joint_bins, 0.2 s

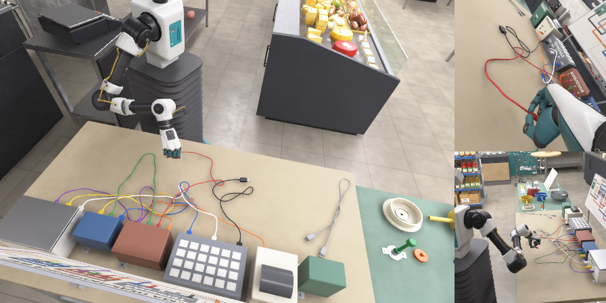R joints -14 41 126 7 -83 48, 365 -409 42, -7 -11 -99, 88 -48 -1, 0, tips 18 36 107, 19 53 108, 6 44 67, -10 42 59, -21 41 54. Torso joints 328. Base. Camera 896 -921 910, -30 59 -75, 85 52 7

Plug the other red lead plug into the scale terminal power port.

126 155 127 156 140 123 0 128 128 128 128 128 128 128 128 128 128 128 128 128 128 128 128 128 128 128
